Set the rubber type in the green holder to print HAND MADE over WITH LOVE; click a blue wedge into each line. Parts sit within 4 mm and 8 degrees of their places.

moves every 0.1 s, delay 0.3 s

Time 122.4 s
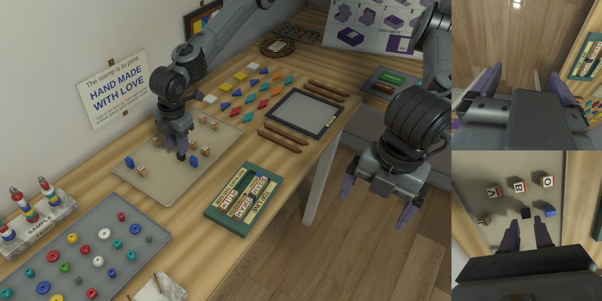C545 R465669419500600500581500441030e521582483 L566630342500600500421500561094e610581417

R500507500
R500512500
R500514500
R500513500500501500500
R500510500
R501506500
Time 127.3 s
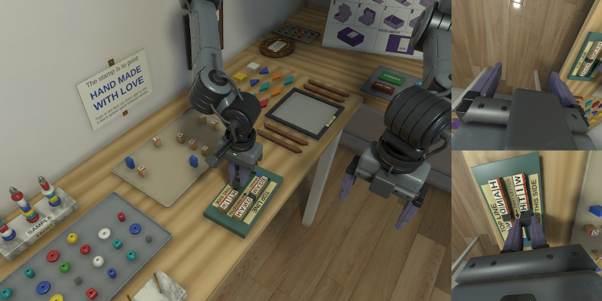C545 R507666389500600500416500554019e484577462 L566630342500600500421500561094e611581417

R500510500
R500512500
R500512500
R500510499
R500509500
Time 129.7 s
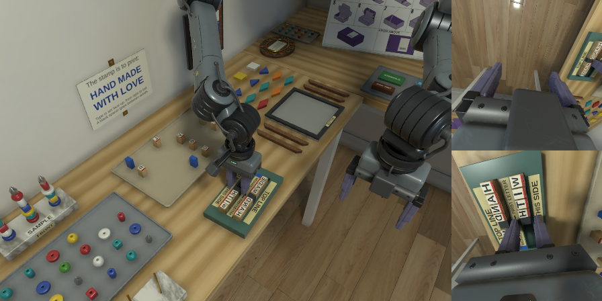C545 R507672388500600500417500555030e484576460 L566630342500600500421500561094e610581417

R467497524500545500500
R467500525500549500500
R466500524500550500500e520503530
R465500524500551500500e524503526
R467501524500551500500e524503521
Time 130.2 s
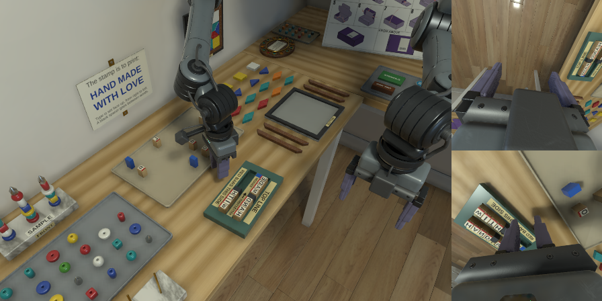C545 R493667399500600499466501594030e487579475 L566630342500600500421500561094e610581417

R467500524500550501500
R466500524501550501500
R466500524500551500500
R466500523500550500500
R466500524501550500500
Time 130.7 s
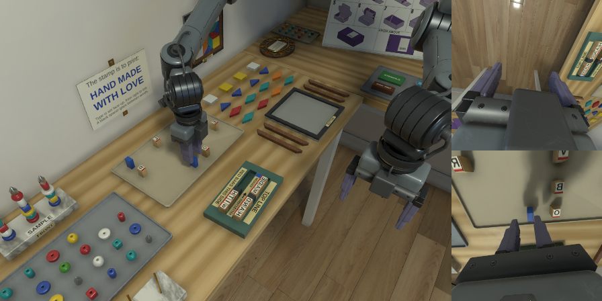C545 R474667412500600500559500581030e499580489 L566630342500600500421500561094e610581417

R466500524500551501500
R467500524500550501500
R470501521500546500500
R476502515500541500500
R484503510501530501500
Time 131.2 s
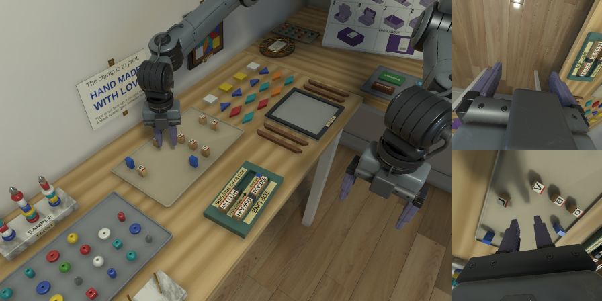C545 R456667426500600500600500497030e511582488 L566630342500600500421500561094e610581417

R491503506501518501500
R495502502500508501500
hold
hold
hold
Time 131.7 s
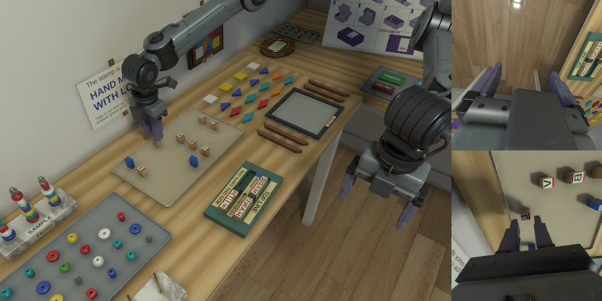C545 R446669433500600500581500442030e515582482 L566630342500600500421500561094e610581417

R500506500
R500512500
R500514500
R500512499
R500509499
R500505500
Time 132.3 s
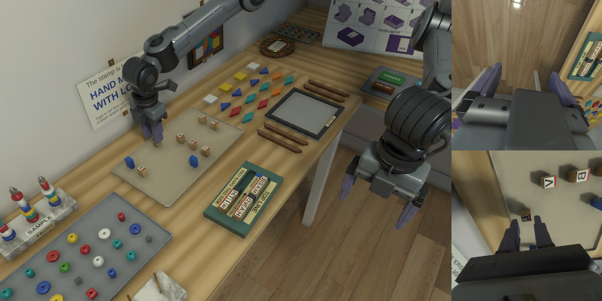C545 R446671433500600500581500442030e514582482 L566630342500600500421500561094e610581417

R500502500
R500501500
hold
R500500500500500500482
hold
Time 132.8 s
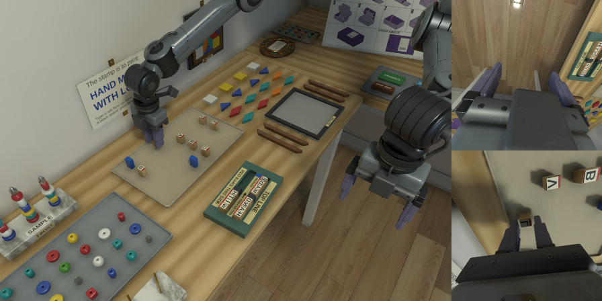C545 R446676433500600500581500442030e512582482 L566630342500600500421500561094e610581417

hold
hold
hold
hold
hold
R500500500500500500492
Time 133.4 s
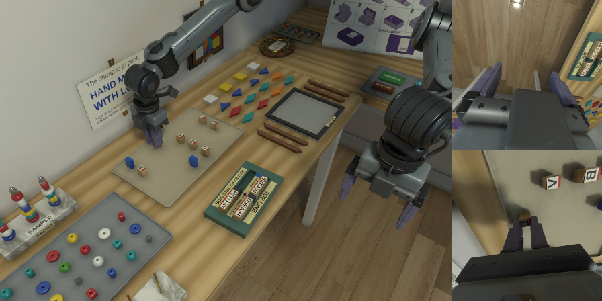C545 R446676433500600500581500442019e512582482 L566630342500600500421500561094e610581417

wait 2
R500495500
R500490500
R502482499500496499500
R506475496500489500500
R517477490500477500500
R529483483500465500500
R534490478500456500500
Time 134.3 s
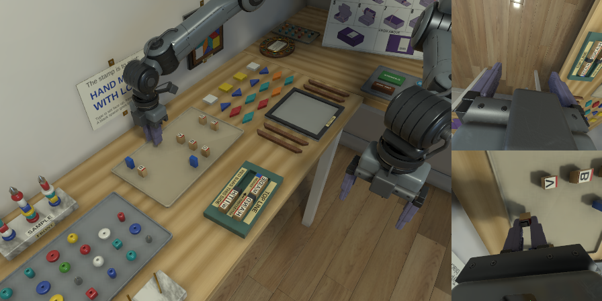C545 R446671433500600500583500444019e513582482 L566630342500600500421500561094e610581417

R535497477500451499500
R536500477500449499500
R537500476500448500500
R537501477500448500500e480498502
R536501477500449499500e480499496
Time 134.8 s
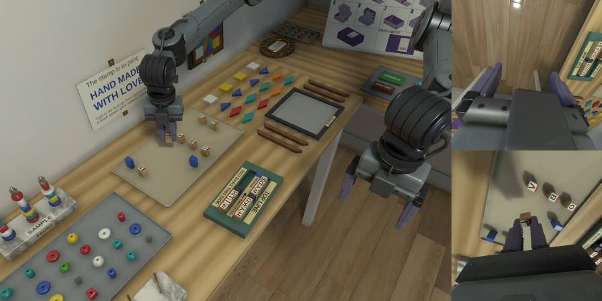C545 R461663423500600500600500509019e514581489 L566630342500600500421500561094e610581417

R537500476500449499500
R536500477500449500500
R537500477500449499500
R537500477500449499500
R536500476500449499500
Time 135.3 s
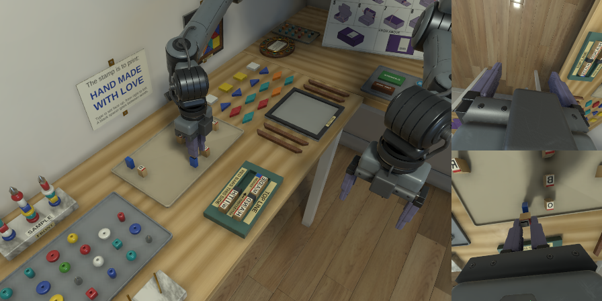C545 R481663410499600500547500588019e501580490 L566630342500600500421500561094e611581417

R535501477500449500500
R532502479500452500500e487497468
R526504484500458499500
R518505490500470499500
R508506495500482500500
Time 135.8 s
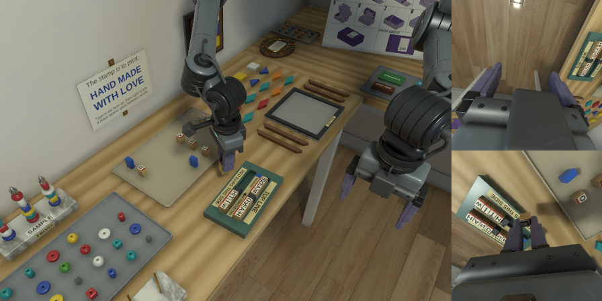C545 R501663397500600500453500588019e488579475 L566630342500600500421500561094e611581417

R503504498500491500500
R501501499
hold
hold
R500506500
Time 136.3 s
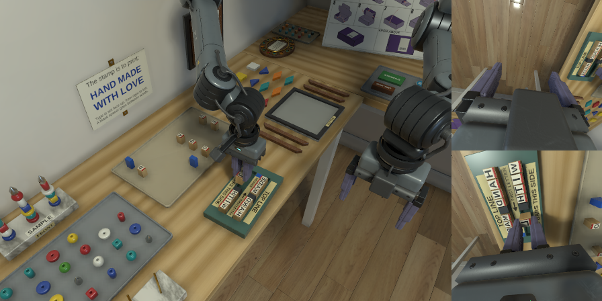C545 R509666392500600500416500554019e484577465 L566630342500600500421500561094e611581417

R501511500
R501512500
R500512500
R499511500
R499509499
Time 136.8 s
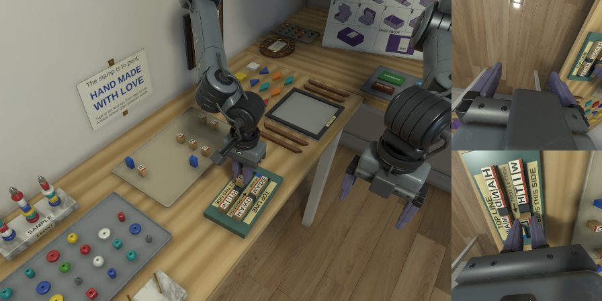C545 R510669392500600500416500554019e484577464 L566630342500600500421500561094e610581417

R499507499
R500505499
R501503500
R500501500
hold
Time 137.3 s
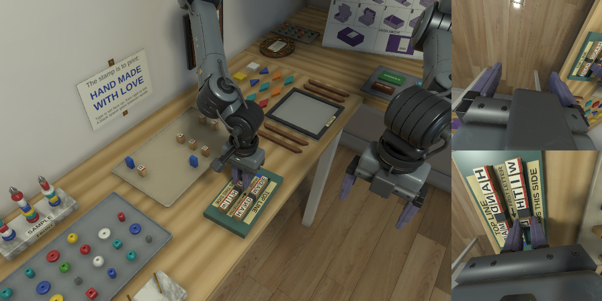C545 R509674392500600500416500554019e484577462 L566630342500600500421500561094e611581417

hold
R500500500500500500511
hold
hold
hold
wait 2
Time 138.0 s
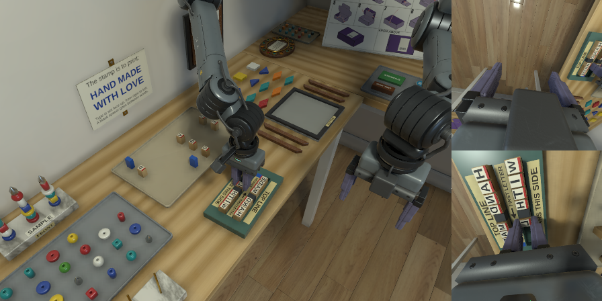C545 R509675392500600500416500554027e484577462 L566630342500600500421500561094e610581417

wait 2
R500498500
R500496500
R500493500500502500500
R500490501500505500500
R497487505500516500500
R492488510500528500500
R487492515500539500500e517507532
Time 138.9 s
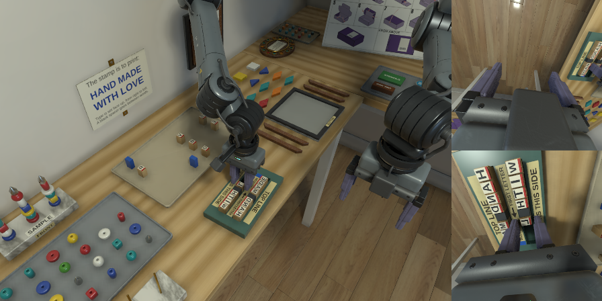C545 R509673392500600500416500555030e484577463 L566630342500600500421500561094e610581417

R484495518500549500500
R483498521500553500500
R482499520500553500500
R481499520500553500500
R482500520500553500500
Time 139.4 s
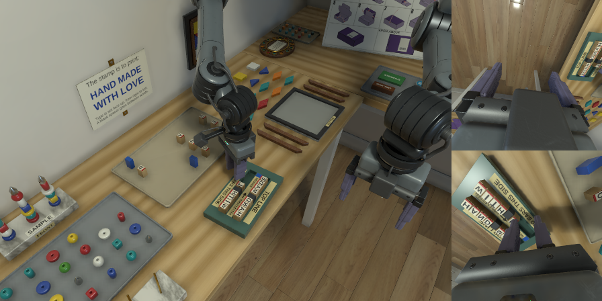C545 R505668397500600500453500588030e491580477 L566630342500600500421500561094e610581417

R483500521500553500500
R483500520500553501500
R482501520500553501500
R482501519500553500500
R485501518500553500500
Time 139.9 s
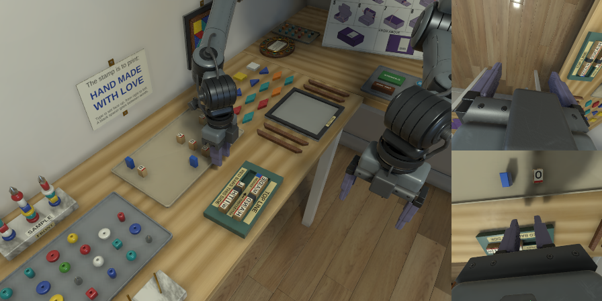C545 R495667409501600500559500581030e505580492 L566630342500600500421500561094e610581417

R487501515500553500500
R489502513501550500500
R491502509501545501500
R495502506500532501500
R497502503500520501500
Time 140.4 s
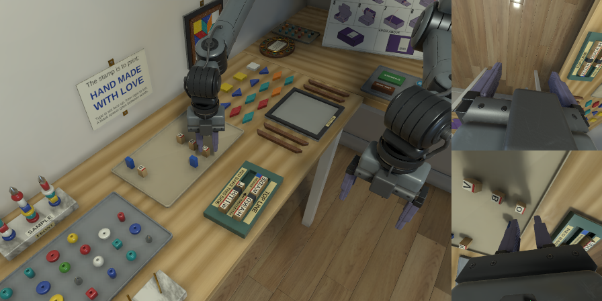C545 R486668420500600499600499491030e521579496 L566630342500600500421500561094e610581417

R499501501500509500500
R500500499500502500500
hold
hold
R500506500e502501495
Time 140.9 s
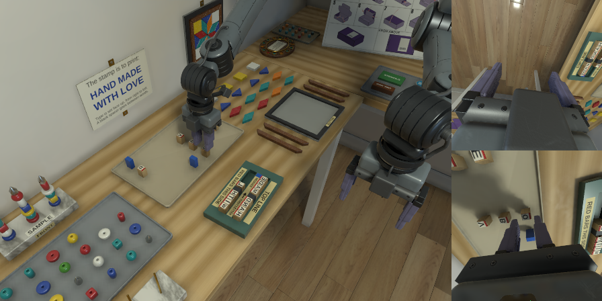C545 R483669423500600500581500441030e528579494 L566630342500600500421500561094e611581417

R500513500
R500514499500499500500
R499512500
R500509500
R501506500
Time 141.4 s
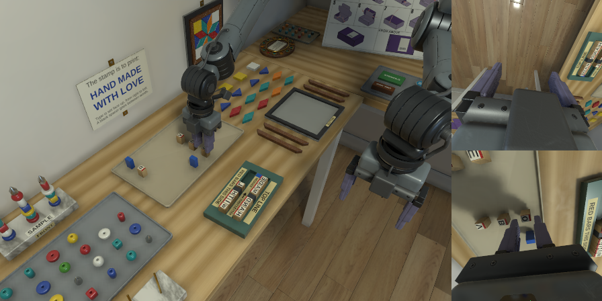C545 R483671423500600500581500441030e528579492 L566630342500600500421500561094e611581417

R500503500
hold
hold
R500499500500500500482
hold
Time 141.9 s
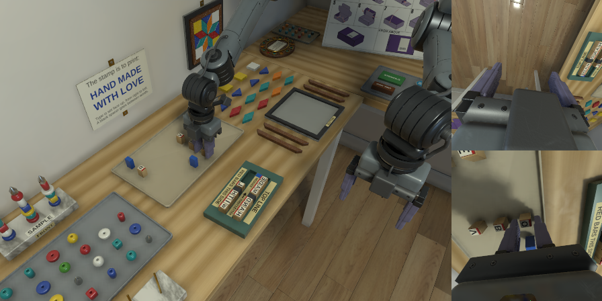C545 R483676423500600500581500442030e527580491 L566630342500600500421500561094e611581417

R500500500
hold
hold
hold
hold
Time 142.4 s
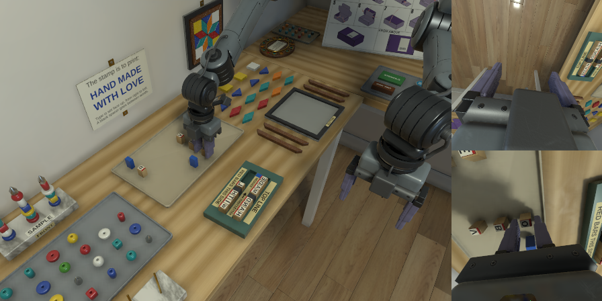C545 R483676423500600500581500442025e527580491 L566630342500600500421500561094e610581417

R500500500500500500492
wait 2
R500498500
R500496500
R500493500
R500490500500499500500
R501486500500493500500
R502484499500485500500
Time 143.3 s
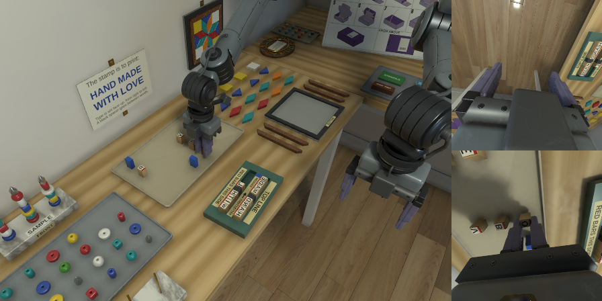C545 R483675423500600500581500442019e527580491 L566630342500600500421500561094e610581417

R506483494500473500500
R511484488500462500500
R515488485500455500500
R518493483500451499500
R519496483500450499500
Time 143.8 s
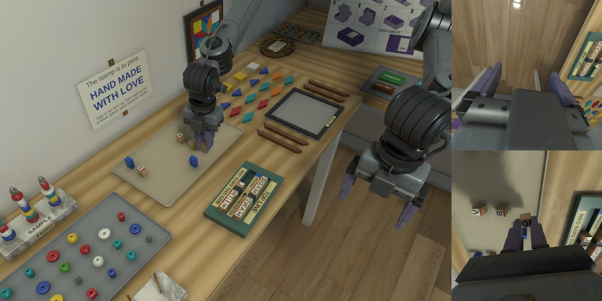C545 R485666421499600500595501470019e525579496 L566630342500600500421500561094e610581417

R519498482500450499500
R519500482500450500500
R519500482500450500500
R519500482500450499500
R519500482500451499500
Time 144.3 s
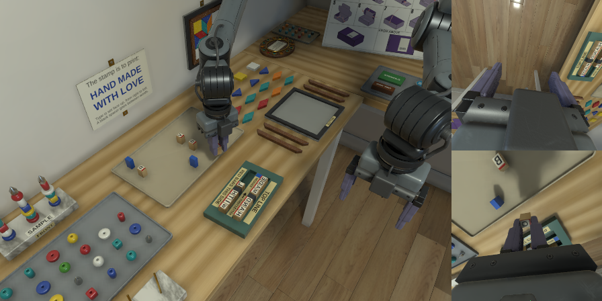C545 R495663412500600500580500559019e512580496 L566630342500600500421500561094e611581417

R519500482500450499500
R518501483500450500500
R516502484500450500500e481499473
R514502487500451499500
R512503490500454499500
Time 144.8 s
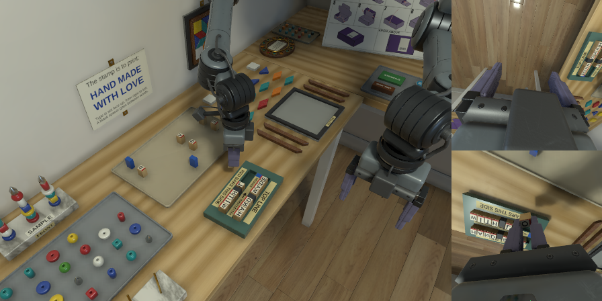C545 R505663402500600500497500600019e499581485 L566630342500600500421500561094e611581417

R507504493500459500500
R504504496500471500500
R502504498500483500500
R501502499500492500500
hold
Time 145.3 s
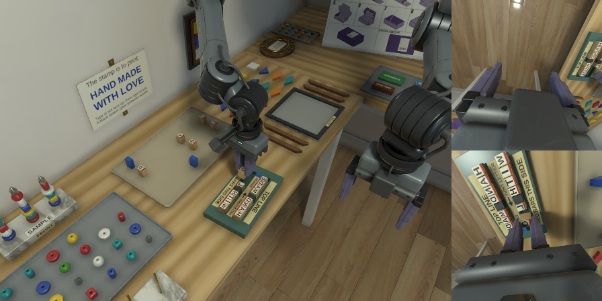C545 R511665396500600500422500563019e487579471 L566630342500600500421500561094e611581417

R500500500
hold
R501501500
R501505500
R500510500500500499500
R500513499
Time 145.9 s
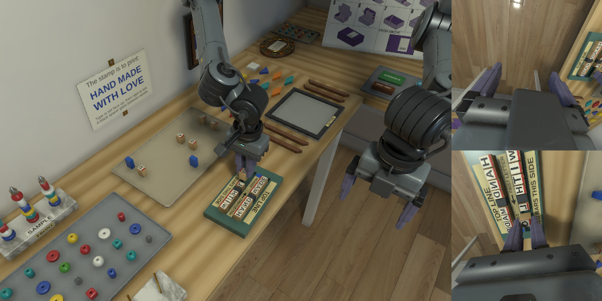C545 R512666396500600500416500554019e484578468 L566630342500600500421500561094e610581417

R500512499
R500510500
R499509500
R499508499
R500506499
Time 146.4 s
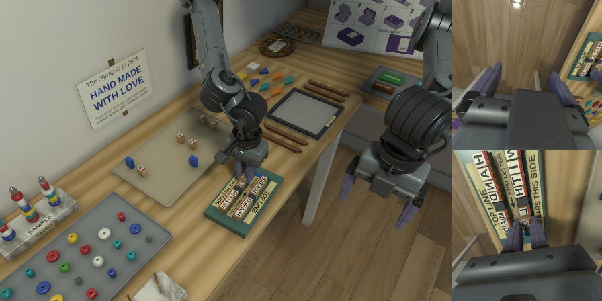C545 R512671395501600500416501554019e484577466 L566630342500600500421500561094e610581417

R500503500
hold
hold
R500500500500500501511
hold
hold
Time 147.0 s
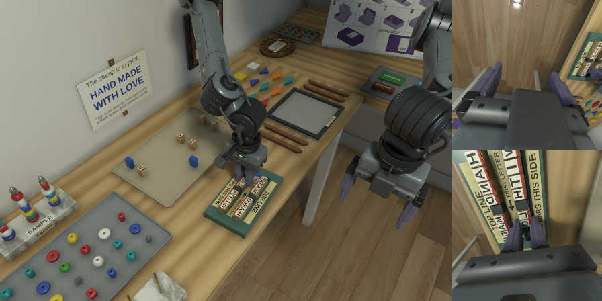C545 R512675395501600500416501554019e484577465 L566630342500600500421500561094e610581417

hold
hold
hold
hold
hold
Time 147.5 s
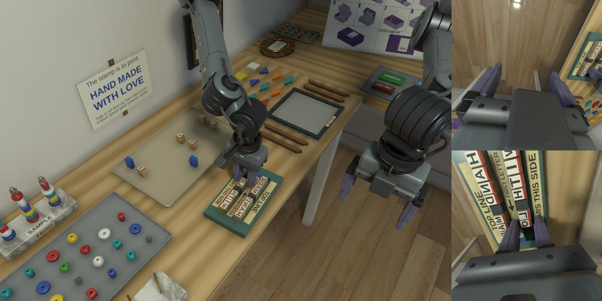C545 R511675395500600500416500554030e484577465 L566630342500600500421500561094e610581417

R500497501
R500493501
R498488502500505499500
R494484504500511499500
R486486512501523500500e508503526
R478491519501535500500e511504534
R473497524500544500500e512503538
